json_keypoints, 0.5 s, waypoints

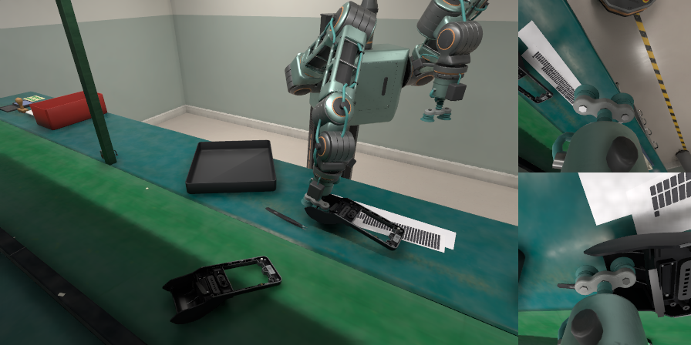R 558 -358 32, -15 -13 -98, 74 64 -20, 0. L 529 -37 233, 0 0 -100, 0 100 0, 40. Camera 1169 -626 519, -85 17 -50, 21 98 -2
{"right": {"points": [576.2, -342.8, 149.3, 550.4, -364.4, 33.7, 565.1, -351.5, 29.7]}, "left": {"points": [528.8, -37.0, 353.2, 528.6, -6.9, 233.2, 528.6, -66.9, 233.2]}}

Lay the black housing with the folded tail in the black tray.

{"right": {"points": [501.4, -387.8, 199.9, 472.8, -410.2, 85.1, 487.8, -397.8, 80.7]}, "left": {"points": [528.0, -37.1, 353.7, 528.0, -7.0, 233.7, 528.0, -67.0, 233.7]}}
